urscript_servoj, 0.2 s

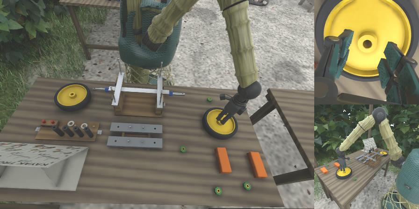R joints 153 13 -29 106 4 -44 -4, 628 -552 92, 0 0 -100, 51 86 0, 52. Torso joints 444. Base. Camera 376 -1086 768, -14 56 -82, 93 35 8
servoj([2.6633, 0.2182, -0.5036, 1.8571, 0.0732, -0.7651, -0.0620])
rq_move(138)
set_torso([0.444])
set_base([0.000, 0.000, 0.0000])

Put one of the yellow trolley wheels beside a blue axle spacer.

servoj([2.6457, 0.2275, -0.4974, 1.8637, 0.0752, -0.7391, -0.0629])
set_base([0.000, 0.000, 0.0002])
